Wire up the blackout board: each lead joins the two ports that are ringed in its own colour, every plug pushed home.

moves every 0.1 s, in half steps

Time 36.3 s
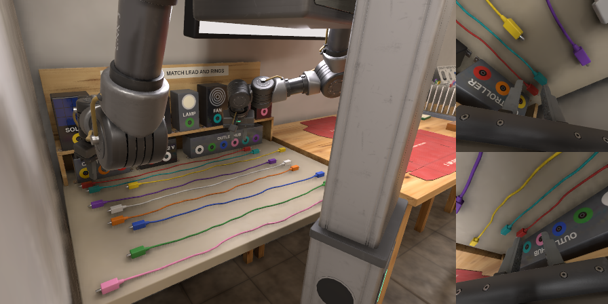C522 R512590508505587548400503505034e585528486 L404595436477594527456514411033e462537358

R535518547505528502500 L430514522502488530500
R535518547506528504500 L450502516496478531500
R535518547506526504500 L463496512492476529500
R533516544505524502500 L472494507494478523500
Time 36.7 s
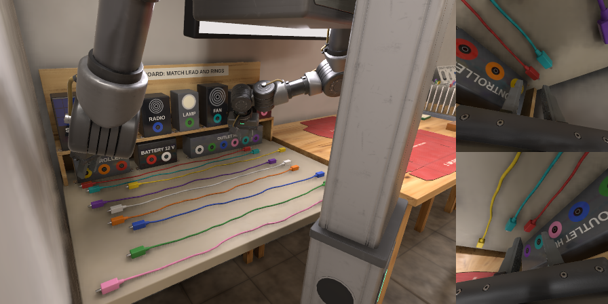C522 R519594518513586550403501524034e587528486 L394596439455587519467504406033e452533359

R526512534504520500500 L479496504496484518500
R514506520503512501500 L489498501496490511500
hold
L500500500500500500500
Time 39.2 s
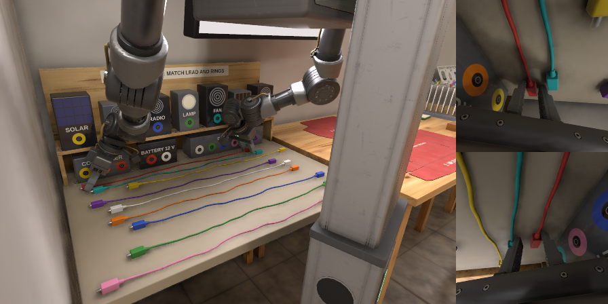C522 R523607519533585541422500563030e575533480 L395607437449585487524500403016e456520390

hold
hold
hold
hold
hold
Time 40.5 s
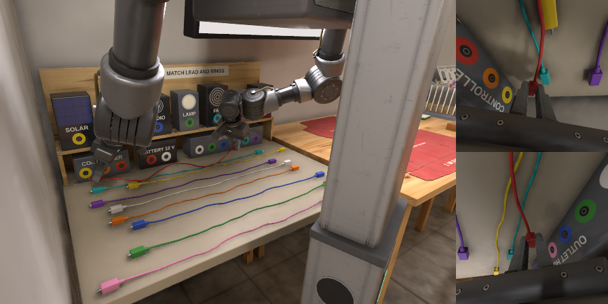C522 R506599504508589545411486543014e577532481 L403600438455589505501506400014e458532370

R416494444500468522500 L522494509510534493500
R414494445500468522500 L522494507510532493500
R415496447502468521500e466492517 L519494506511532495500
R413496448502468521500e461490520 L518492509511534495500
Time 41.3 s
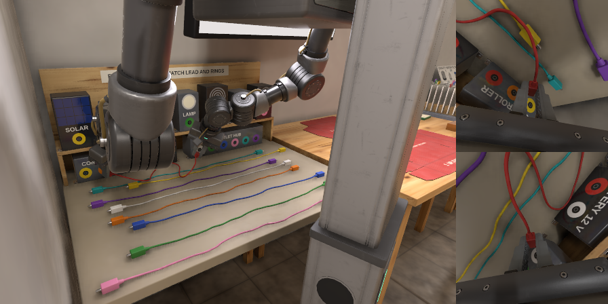C522 R473598484464584541408460502014e563530486 L410597442469589533458519411014e466538356

R422502452504466521500e461496502 L513496509510534497500
R425504453504466521500e460496500 L514498511511534499500
R429506457503468519500e462498497 L514502511511532499500
R430506455501468520500e466500490 L515504512511532499500
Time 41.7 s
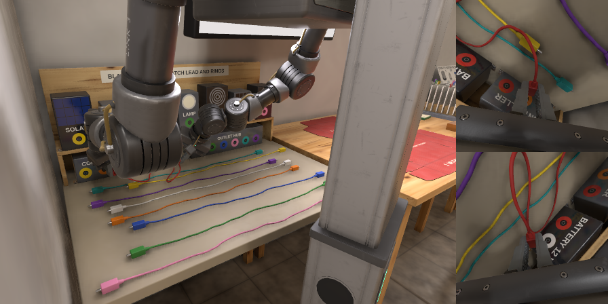C522 R458599474444577532417448481014e555530485 L413597444480587546439525425014e468539355

R431506457502468521500e465500489 L517506516511534499500
R436508458504468521500e465500489 L523510520513534498500
R447508466504472516500 L530516523514530497500
R460506473502478513500 L533520526514524497500
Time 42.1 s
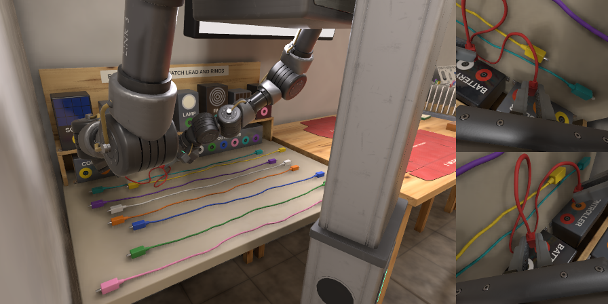C522 R443601465428567518432437461014e547530483 L419600448494581558423533446014e466538357

R478502487 L522514518511514499500
R495500494499496503500
hold
R502500499
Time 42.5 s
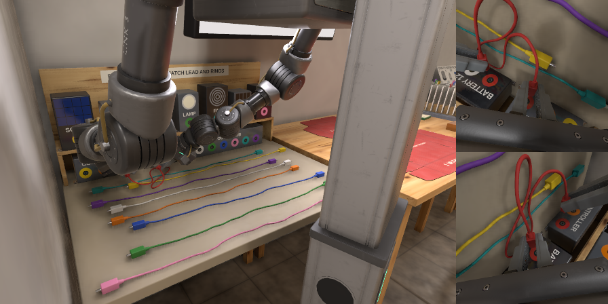C522 R442601464426565516435436459014e546530482 L421601450496579561421534450014e465538357

hold
R496500506 L496500506
R489498519 L489498519
R483498529 L483498529
R480500532 L480498532
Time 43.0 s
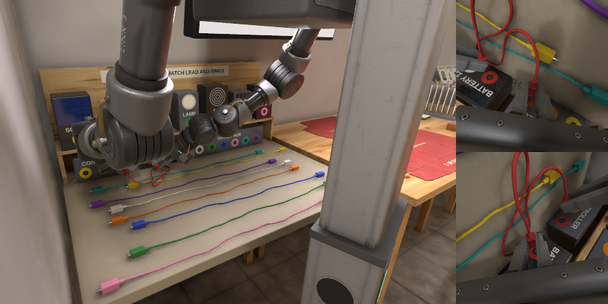C522 R440601467426565516435436459014e545529483 L419601453496579561421535450014e463536360

R483500529 L481500530
R485498523 L485498523
R488498520 L487500518
R488500520e486492507 L488498517
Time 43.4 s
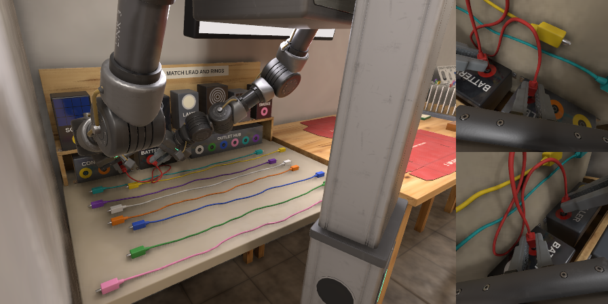C522 R437601472426565515435436459014e543528484 L416601458496580560421535450014e458533366

R488498522e487490509 L488498520
R488498524 L485498523
R481498530 L482498527
R479498533 L480498531
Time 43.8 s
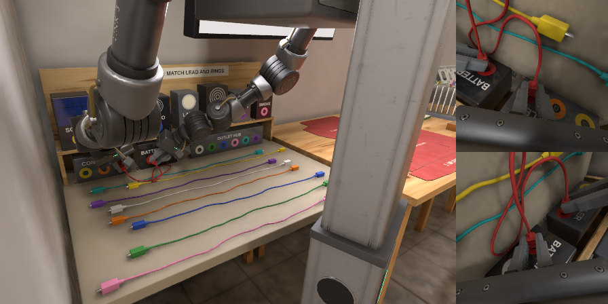C522 R436601473426566514435436459014e541527485 L415601460497580560421534450014e456531369

R480498532 L479498529
R483498529
L481498525
hold
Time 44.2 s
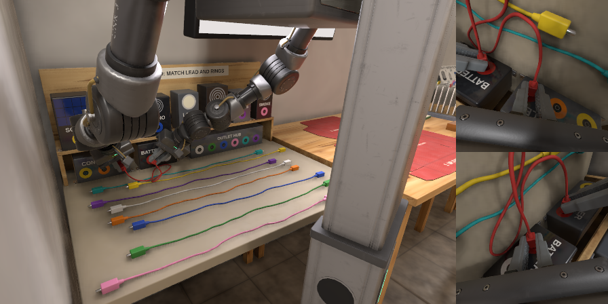C522 R435601474426566514435436458014e540527485 L414601460497580559421534450014e455530370

hold
R490498516 L489498514
R496498506 L496498504
R498498505 L496498502
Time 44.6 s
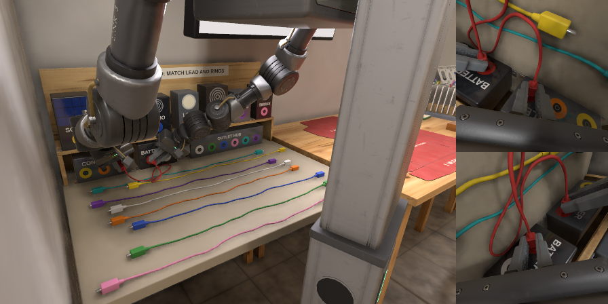C522 R435601474426566514435436459014e541527485 L414601460497580560421534450014e456532369

R498498505502502504511 L497498504501498502511
hold
R499498507503502501500
R499500503 L496500502
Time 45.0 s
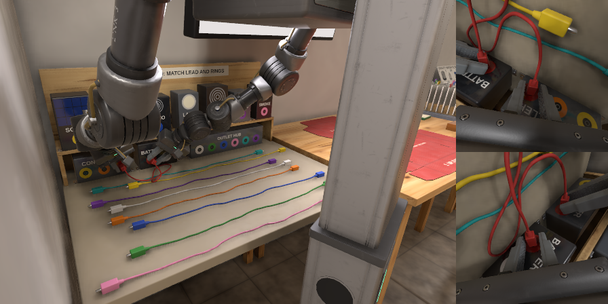C522 R435600475425565516436436459025e541527485 L414601461496580560421534449025e456531369

hold
hold
R502500499 L502498499
hold
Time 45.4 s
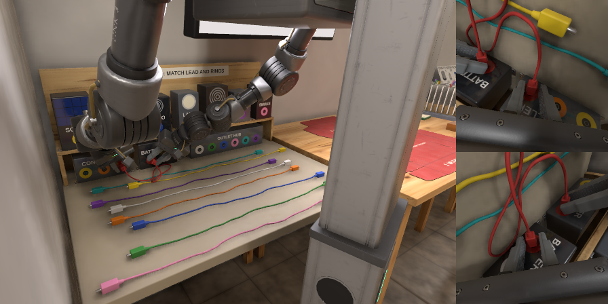C522 R435601474425565516435436459025e541527484 L414601460496580560421534449025e456532368

hold
hold
R509492495 L502492490
R521484489 L507482478
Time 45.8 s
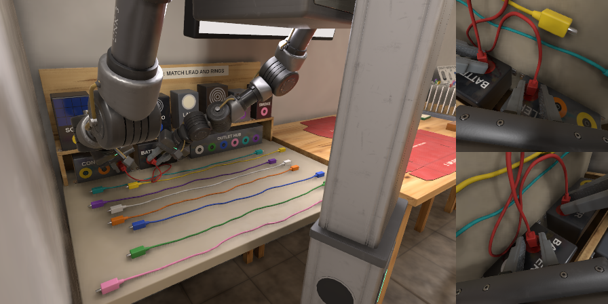C522 R436600474426565516435436459025e542527484 L414600460496580560421534449025e457532368

R537478485499502498500 L511472463499498498500
R546476484499504498500e539498520 L512466458496496497500
R553480498497512495500e539498519 L510470461490490494500
R556488512496520488500e537500515 L509478469484484490500
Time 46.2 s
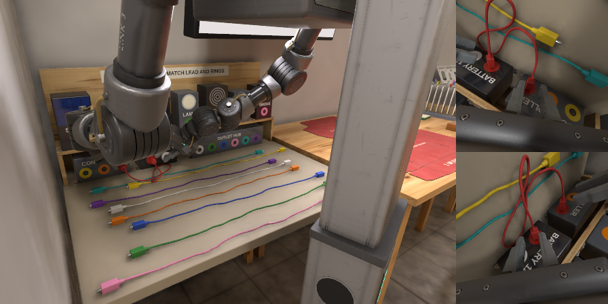C522 R443596472427566517434436461025e550527488 L416595453496581558422534447025e462536361

R557498525495526485500e533502508 L508484476480478488500
R559502533495530482500 L508488476476474488500
R560504535495532482500 L509490478475472490500
R563502535495534482500 L509492478476470492500
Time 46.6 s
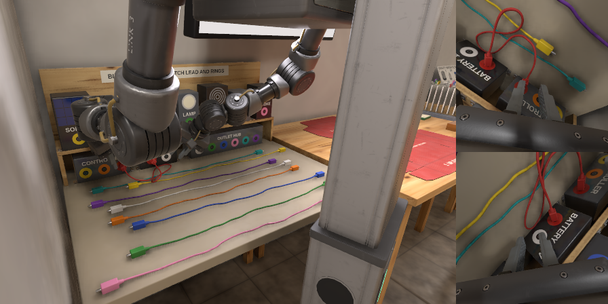C522 R457596478441575529419445479025e557528489 L418591447494590543437530428025e466536363

R563502535495532482500e527502500 L506494477478470496500
R563502535495532482500e527502500 L505494479477470498500
R564502537497532481500e527504495 L504498478479470502500
R565502536497532481500e529508490 L503498480479468504500
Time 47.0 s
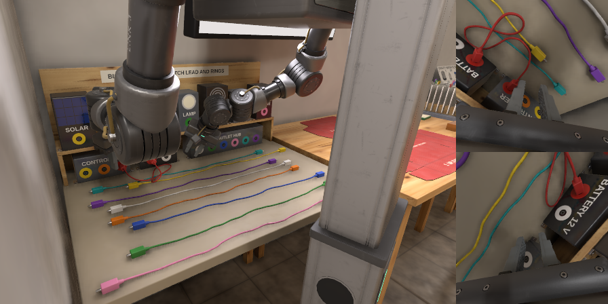C522 R470596485459583538411455501025e563529489 L419590443488596526455518413025e466536362

R566500538497532481500e529508487 L503500480480466505500
R567500535495534482500 L500500482481466507500
R568500537498534483500 L498504483485468510500
R568500537498534483500 L496504484486468512500
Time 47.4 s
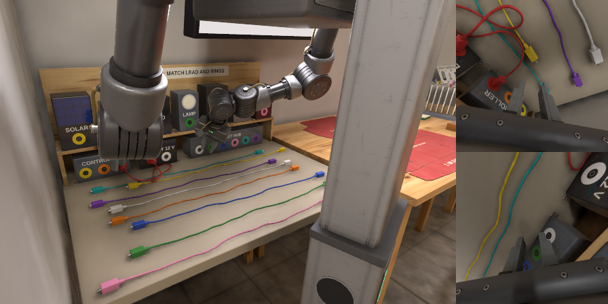C522 R484596493479588543408467523025e569531485 L419590439478597510477504403025e460535361

R566500538498532483500 L495506485488466513500
R567500535498532483500 L491504487489466514500
R570498536498534483500 L489506488489466514500
R568498537498534483500 L487506488491466513500
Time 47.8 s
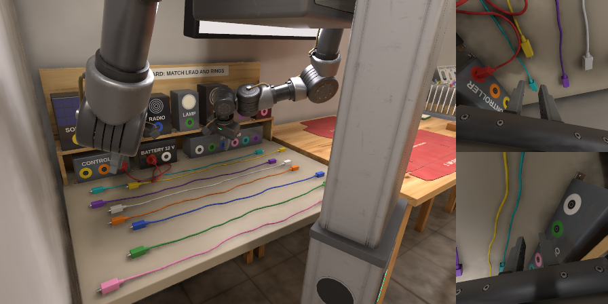C522 R498596501500590544413478544025e574532481 L418592436468595495501495400025e453532363

R570500536497534481500 L481508489494466514500
R569500535498532483500 L478508493497466515500
R569498535500532482500 L476510492497466517500
R570498536500534482500 L472508494497466517500
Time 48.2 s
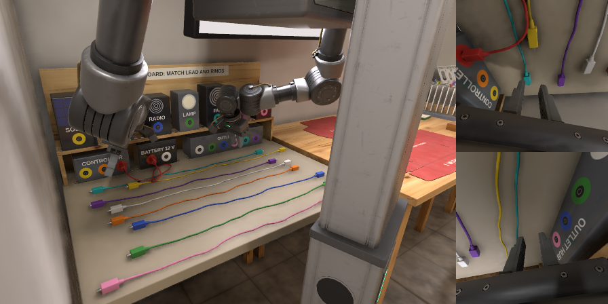C522 R510596507518590541422488562025e577533479 L414593434462591485523493403025e450529369

R570500536498534483500 L469508496499466516500
R568500533498532483500 L465508497501466515500
R561498527499528485500 L465508497503470514500
R550498524500522487500 L470504499504476512500
